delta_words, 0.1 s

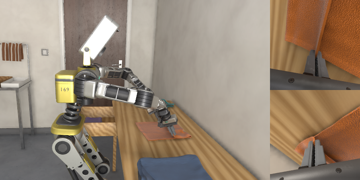R 268 556 1167, 47 88 12, -85 41 34, 3. L 207 558 1407, 47 88 11, -85 48 -20, 3. Base. Camera 1363, 1 24 97, 100 -5 0

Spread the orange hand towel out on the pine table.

R left 3 down 6 near 1 tipaway 0 close 3 L left 2 down 5 tipaway 0 close 3 B500500500
